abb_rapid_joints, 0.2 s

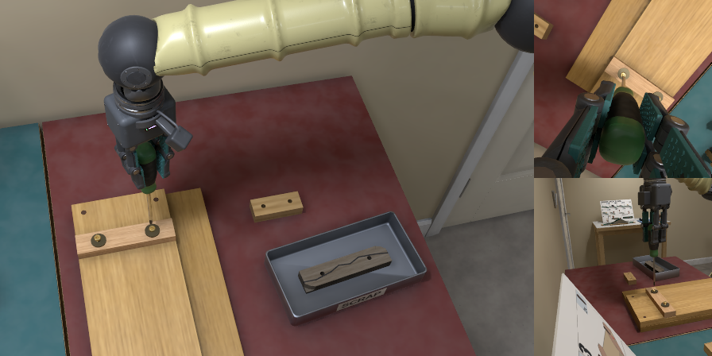R joints 114 20 66 86 -66 -78 -115, 810 13 244, 1 0 -100, 11 99 0, 27. Torso joints 662. Base. Camera 274 316 1099, 39 -41 -82, -64 -77 8
MoveAbsJ [114.3,20.4,66.2,86.2,-66.3,-77.6,-115.3], vmax, fine, tool0;
g_MoveTo 27.3;
Set_torso [662.0];
Set_base [0.0,0.0,0.0];

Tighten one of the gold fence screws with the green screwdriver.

MoveAbsJ [112.9,21.0,68.2,86.1,-67.7,-78.9,-130.6], vmax, fine, tool0;
g_MoveTo 17.9;
